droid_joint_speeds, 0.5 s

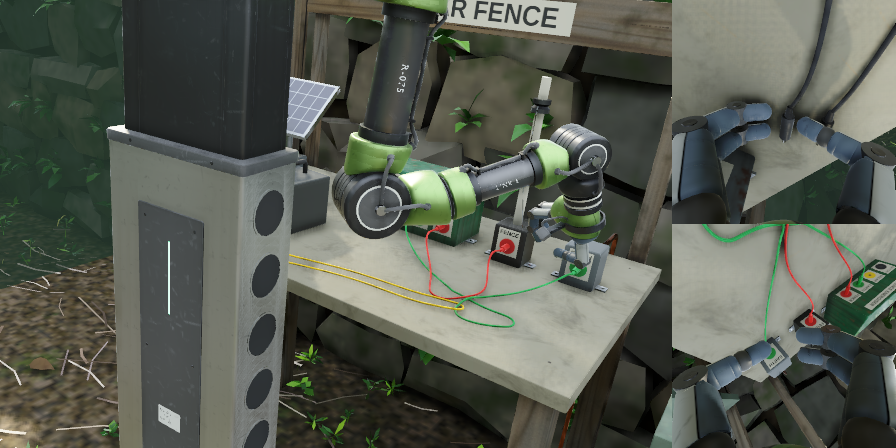R joints 45 -13 124 4 -89 -106, 392 -389 143, 54 40 -73, 17 81 57, 25, tips 0 -21 129, 12 20 131, -12 21 131. L joints 22 33 43 -41 -79 -72, 582 497 0, 8 4 -100, -47 88 0, 25, tips 0 22 129, 12 -20 130, -12 -21 131. Torso joints 717. Base. Camera -755 -597 552, 81 47 -35, 53 -84 9

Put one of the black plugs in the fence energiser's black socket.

[0.00, 0.00, 0.00, 0.00, 0.00, 0.00, 0.80, 0.000, 0.000, 0.000, 0.000, 0.000, 0.000, 0.000, 0.000, 0.000, 0.00, 0.00, 0.00, 0.00, 0.00, 0.00, 0.88, 0.000, -0.011, 0.001, 0.000, 0.014, 0.000, 0.000, 0.014, 0.000, 0.000, 0.000, 0.000, 0.000]
